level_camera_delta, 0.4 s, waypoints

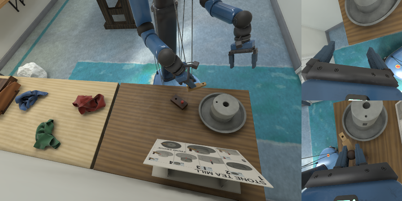R 123 636 429, 56 82 -9, -15 0 -99, 22. L 397 651 524, 16 82 -55, -71 48 51, 94. Base. Camera 830, -14 87 47, 99 16 0

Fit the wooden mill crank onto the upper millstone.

R499500499500500500478 L499500499500500500500 B486534511
